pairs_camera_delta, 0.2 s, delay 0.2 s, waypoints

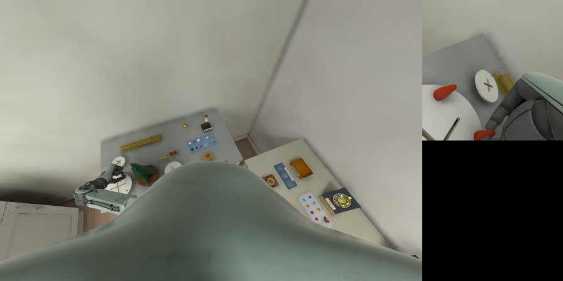R -556 216 879, 28 29 92, -42 -82 39, 2, tips 19 40 148, 22 69 150, 8 54 76, -13 52 68. Base. Camera 1728, 0 -49 -87

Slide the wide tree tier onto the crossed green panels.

position x=+0 y=+0 z=-1 grip=+9 thumb thumb_x=+0 thumb_y=-6 thumb_z=+0 index index_x=-1 index_y=+8 index_z=+0 middle middle_x=+0 middle_y=-2 middle_z=+5 ring ring_x=+0 ring_y=-1 ring_z=+6 | base forward=+0 left=+0 turn_left=+0.1
